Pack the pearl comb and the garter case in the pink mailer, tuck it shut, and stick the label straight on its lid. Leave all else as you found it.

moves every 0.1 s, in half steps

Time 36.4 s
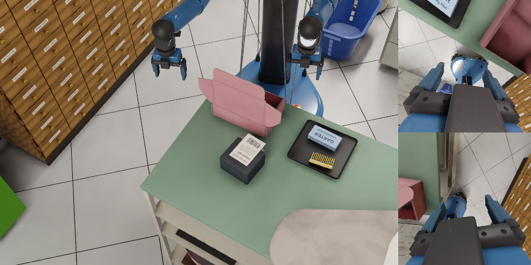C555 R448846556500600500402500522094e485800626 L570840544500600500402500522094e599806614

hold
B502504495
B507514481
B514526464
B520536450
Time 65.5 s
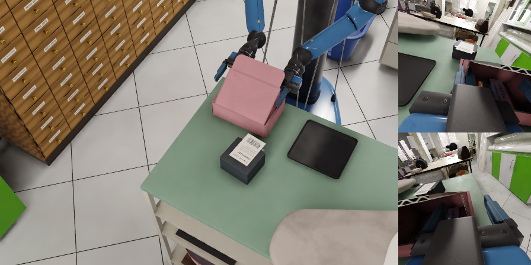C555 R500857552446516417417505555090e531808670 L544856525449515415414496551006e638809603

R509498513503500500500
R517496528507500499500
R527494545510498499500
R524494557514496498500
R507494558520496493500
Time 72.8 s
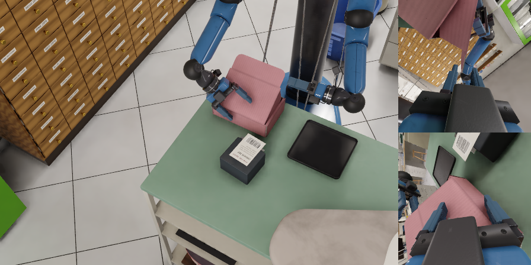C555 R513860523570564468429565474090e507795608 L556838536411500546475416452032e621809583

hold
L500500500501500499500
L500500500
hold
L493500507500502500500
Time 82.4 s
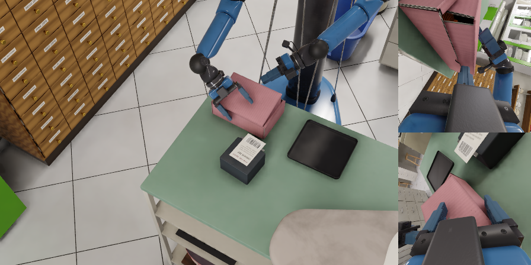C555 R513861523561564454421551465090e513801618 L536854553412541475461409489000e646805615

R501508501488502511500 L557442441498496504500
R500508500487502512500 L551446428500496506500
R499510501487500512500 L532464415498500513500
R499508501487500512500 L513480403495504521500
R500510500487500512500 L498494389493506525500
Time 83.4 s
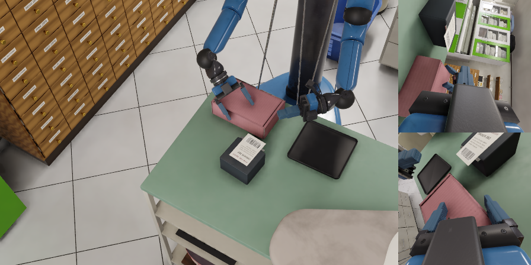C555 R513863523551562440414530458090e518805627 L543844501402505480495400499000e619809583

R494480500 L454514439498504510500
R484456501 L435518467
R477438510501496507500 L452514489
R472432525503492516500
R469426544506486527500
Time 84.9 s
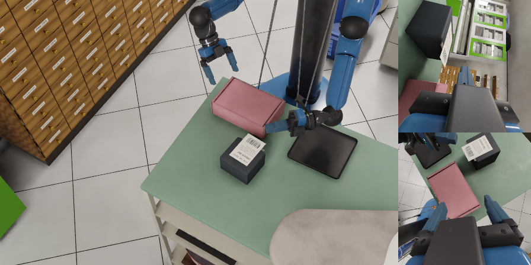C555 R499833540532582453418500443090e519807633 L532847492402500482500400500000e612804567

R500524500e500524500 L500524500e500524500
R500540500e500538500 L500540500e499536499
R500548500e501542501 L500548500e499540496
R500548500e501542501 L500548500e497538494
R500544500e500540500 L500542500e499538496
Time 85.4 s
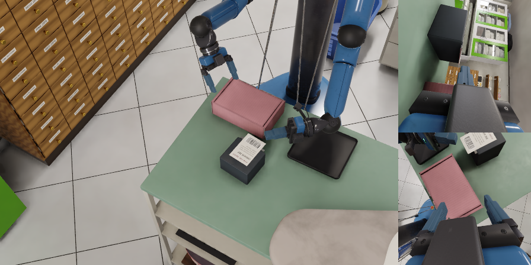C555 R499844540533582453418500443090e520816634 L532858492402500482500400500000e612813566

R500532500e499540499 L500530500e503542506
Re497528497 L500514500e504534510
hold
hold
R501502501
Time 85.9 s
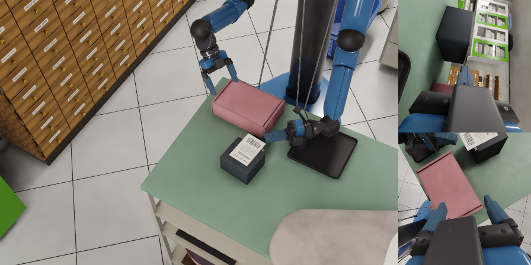C555 R499848540532582453418500443090e519822633 L532862492402500482500400500000e613820567

hold
L500500500500500500526
hold
hold
hold
hold
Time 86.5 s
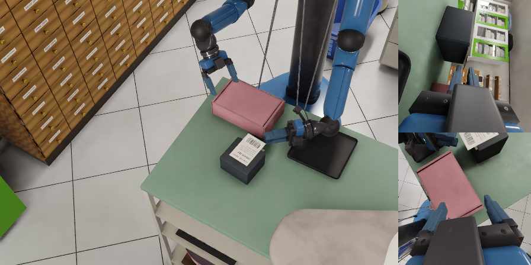C555 R499848540533582453418500443090e519822633 L532862492402500482500400500023e613820567

hold
L497500500
L485500498
L468500494
L459500491
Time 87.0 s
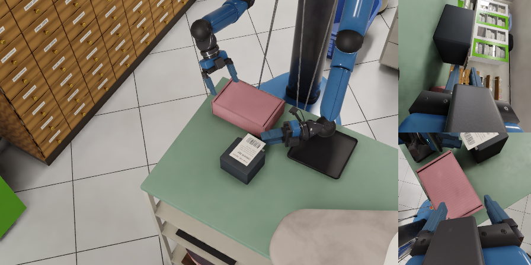C555 R499848540532582453418500443090e519822633 L528862491402500482500400500026e611819565

L459498491501498501500
L473500494
L492500500500500500500
hold
hold
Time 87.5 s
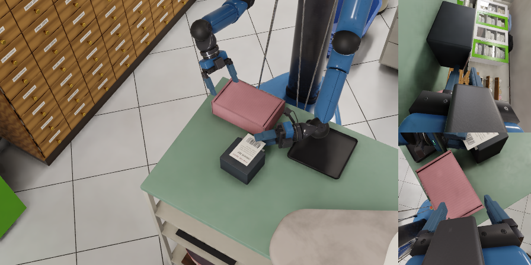C555 R499848540533582453418500443090e519822633 L523862490402500481500400500026e607817561

hold
hold
R500500500500500500460 L500500500500500500474
R500500500500500500460
R500498500500500500460
hold
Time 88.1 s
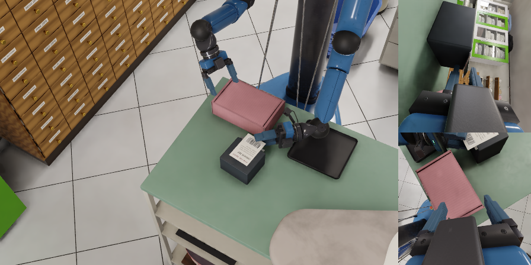C555 R499848540533582453418500443083e519822633 L523862490402500481500400500026e607817561

R500500500500500500460
R500500500500500500460
R500500500500500500460
R500500500500500500460
hold
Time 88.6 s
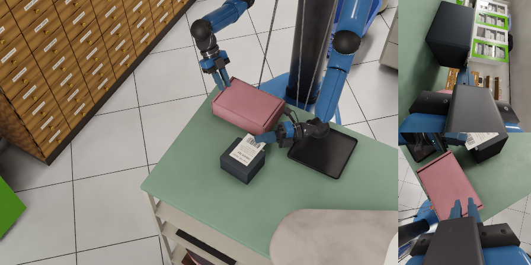C555 R499848540533582453418500443011e519822633 L523862490402499481501400500000e607817561

hold
hold
hold
R500500497 L503498503
R502498496 L508484509
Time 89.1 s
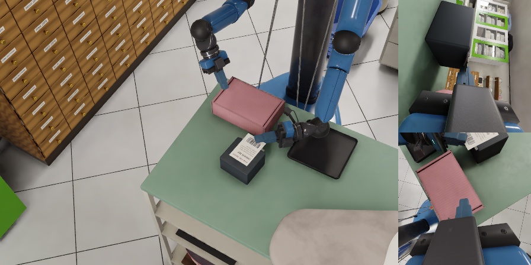C555 R499848540533582453418500443000e519822633 L523862490402500481500400500000e608817562

R503498495 L516466518
R504496496 L526454523
R506496495 L531446529
R506496495 L533442537
R505498493 L528452555499498501500
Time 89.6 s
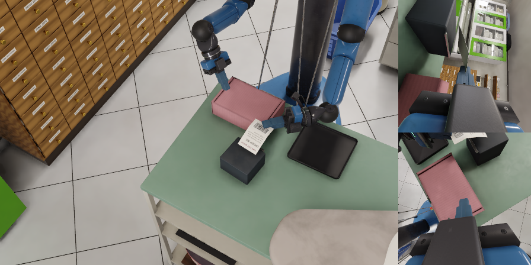C555 R500847538533582453418500443000e519822632 L531848498402500481500400500000e616823578

R502498493 L514472579499496501500
R503498495 L501490601500494500500
R504496496499498499500 L496496613501494501500
R503496497 L496498616500494503500
R500498497500500500500 L492500614499494501500
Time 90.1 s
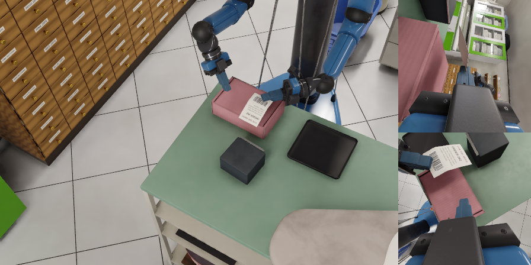C555 R501847537534582453419500442000e519822631 L531845527403500475500400500000e628825604

L483506601499496501500
L469514579
L466516552500500500500
L480512526
L494504508
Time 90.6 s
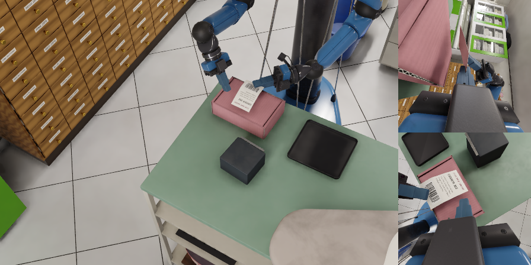C555 R501847536533582453419500442000e519822631 L525848542404500473500400500000e637823610

hold
hold
hold
L500500500
R510502493 L500506500
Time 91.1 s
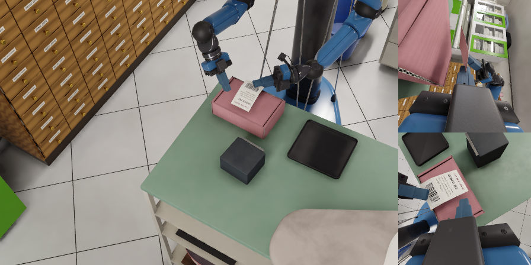C555 R501847536533582453419500442000e519822631 L525848542404500473500400500000e637823610

R528508478 L499516501
R544512466 L498524504
R547512463 L500526503
R541516468 L500524503
R530526476 L499520501
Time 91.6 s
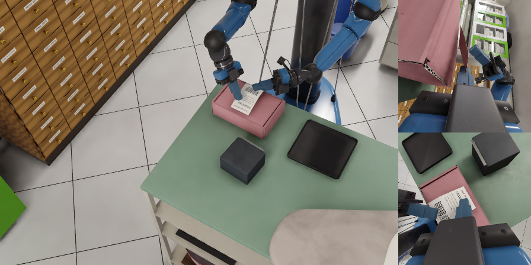C555 R512851528533582454419500442000e521821628 L525855543404500474500400500000e636823608

R518534487 L499516501
R507538496
R501536501
R503526503
R503516503
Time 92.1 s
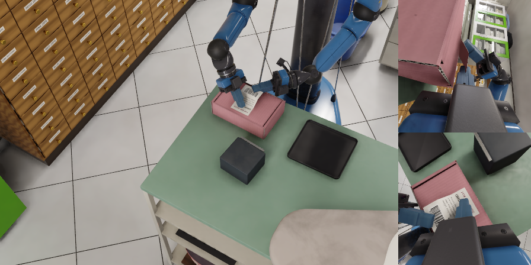C555 R514860527533582453419500442000e522821628 L525856543404500474500400500000e635824608

R504514504
R501512504
hold
hold
L501498501500500500514
hold
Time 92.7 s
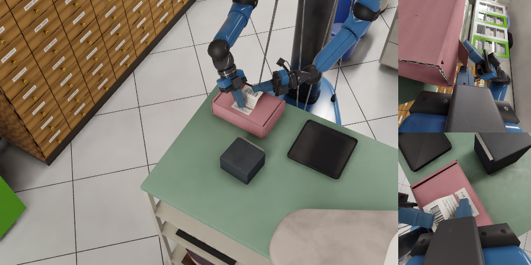C555 R514860527533581453419499442000e522822629 L525856543404500473500400500000e635824608

hold
hold
L501500499
hold
L507500499
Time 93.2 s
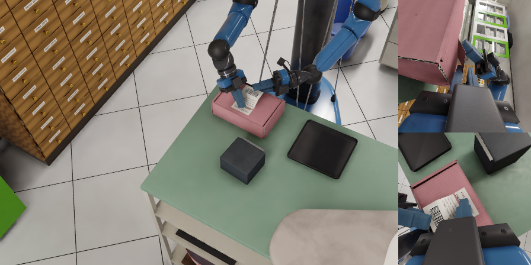C555 R514860527533581452419499442000e522822629 L525856543404500473500400500014e636823608

L525500507
L539498511
L546496510
R501502504 L548490503500504497500
R505486509 L549486489502508490500
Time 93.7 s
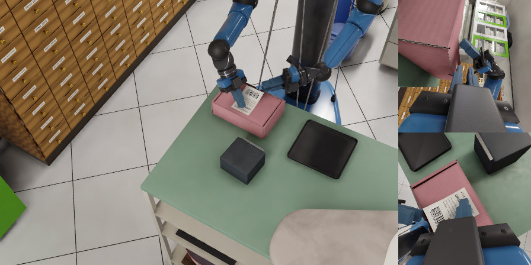C555 R514860527533582452419499442000e522822629 L534855545403500474499400500014e639822616

R513478521 L550482474504510480500
R529486541 L553478463506514473500
R531502547 L555476454507514469500
R518510527 L553474445506510468500
R505514506 L545472436505508466500
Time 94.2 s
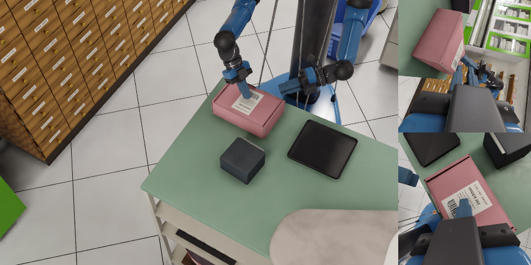C555 R520858536533582453418500442000e526824638 L550849535404526486475403497014e630822618

R500518497 L535470428506504465500
R499516499 L530468422506500465500
L526466421505500466500
R501498501 L521472436503500473500
R503484506 L510486467501500486500
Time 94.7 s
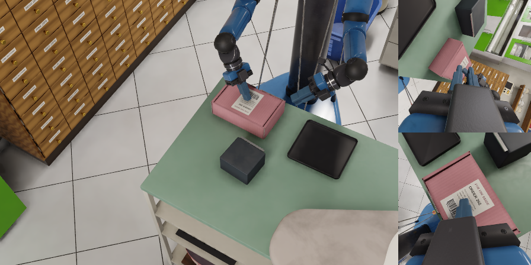C555 R520861536533582453419500442000e526824638 L559841515416554489447416492014e623825599

R512476519
R529486544
R533502549 L500496503500500500500
R518512527
R505516506 L500500500
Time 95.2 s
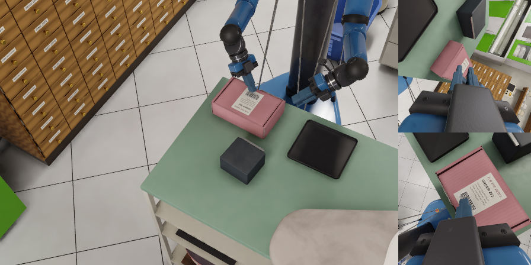C555 R525858544533582453418500442000e529825646 L559840515418556489445417492014e623825597

R500520497
R499516499
R500508500
hold
hold
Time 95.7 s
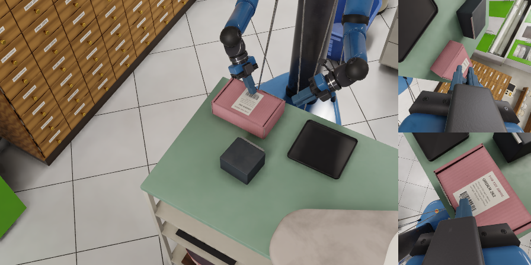C555 R525861543533582453419500442000e529825647 L559840515418555489445417493014e623825597

hold
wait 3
L499500499
hold
hold
R500478500503500500540 L499500499500500500540
